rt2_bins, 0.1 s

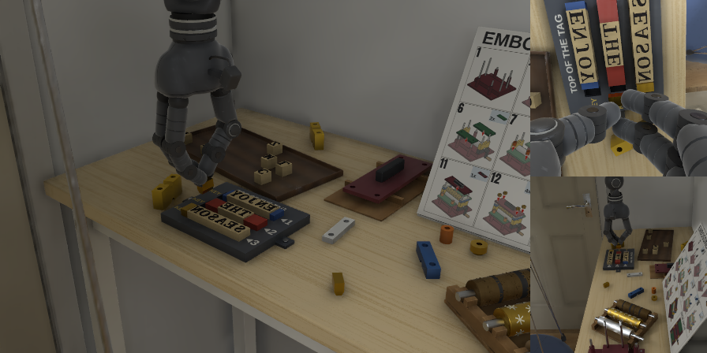R 561 -46 71, -1 1 -100, -83 56 2, 0, tips 0 -10 176, 15 12 179, -15 5 176. Base. Camera -155 -378 423, 86 28 -43, 31 -95 -2

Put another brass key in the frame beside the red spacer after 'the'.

0 128 128 125 128 129 129 255 128 128 128 128 128 128 128 128 128 128 128 128
